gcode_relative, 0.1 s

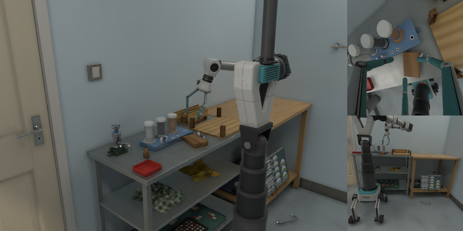R 472 -142 982, 22 24 -94, -76 -56 -32, 76, tips 0 -45 199, 39 23 199, -38 22 199. Base. Camera -608 1135 1506, 67 -68 -30, -72 -70 -1

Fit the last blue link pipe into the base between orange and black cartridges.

G91 G1 X-6.2 Y-11.5 Z-17.5 A0.2 B-1.3 C2.1 S76.4
